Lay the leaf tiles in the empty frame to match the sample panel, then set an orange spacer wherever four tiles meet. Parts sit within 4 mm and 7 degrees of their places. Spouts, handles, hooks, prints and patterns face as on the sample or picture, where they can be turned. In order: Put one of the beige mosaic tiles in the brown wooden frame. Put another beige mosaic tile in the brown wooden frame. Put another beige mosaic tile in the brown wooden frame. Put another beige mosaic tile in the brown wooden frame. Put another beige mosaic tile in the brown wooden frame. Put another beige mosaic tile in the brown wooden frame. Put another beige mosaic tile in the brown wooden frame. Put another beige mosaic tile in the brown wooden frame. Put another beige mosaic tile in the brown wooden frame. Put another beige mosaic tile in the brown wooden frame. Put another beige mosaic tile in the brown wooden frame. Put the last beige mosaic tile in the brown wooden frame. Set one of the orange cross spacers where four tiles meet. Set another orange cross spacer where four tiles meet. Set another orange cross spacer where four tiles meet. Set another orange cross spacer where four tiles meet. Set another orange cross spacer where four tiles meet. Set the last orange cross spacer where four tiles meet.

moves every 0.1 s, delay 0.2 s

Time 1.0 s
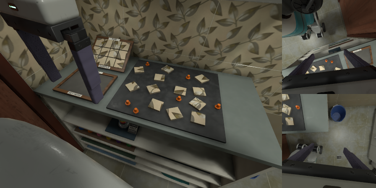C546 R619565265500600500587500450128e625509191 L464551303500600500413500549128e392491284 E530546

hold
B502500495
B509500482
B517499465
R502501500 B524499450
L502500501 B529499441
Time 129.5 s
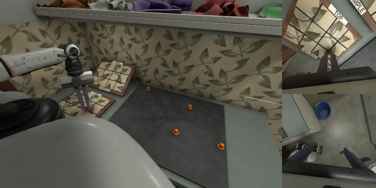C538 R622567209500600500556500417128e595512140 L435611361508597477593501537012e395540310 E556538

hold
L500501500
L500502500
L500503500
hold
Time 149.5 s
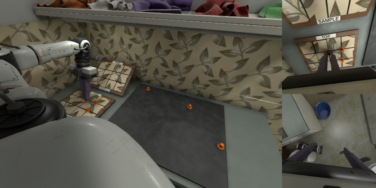C538 R622567209500600500556500417128e595512140 L427611382490597478590499456012e406537327 E556538

L501501499
L500501498
L499501498
hold
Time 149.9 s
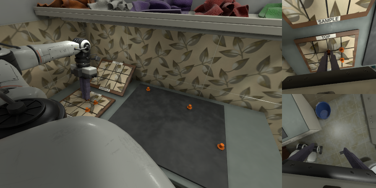C538 R622567209500600500556500417128e595512140 L427611382490597478590500456012e406537327 E556538

L498500500
L498500501
L499500502
L501500502
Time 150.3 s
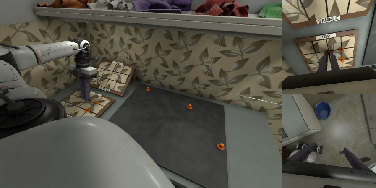C538 R622567208500600500556500417128e595512140 L427611381490597478590499456012e406537327 E556538

hold
L502500501
L501500500
L500500499
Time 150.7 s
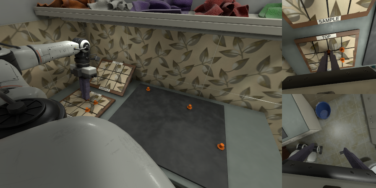C538 R622567209500600500556500417128e595512140 L427611382490597478590499457012e406537327 E556538

L500501499
hold
L500502500
L500502500
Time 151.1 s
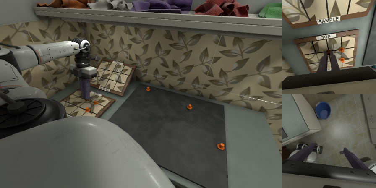C538 R622567209500600500556500417128e595512140 L427611382490597478590499456012e406537327 E556538

L500502500
hold
hold
hold
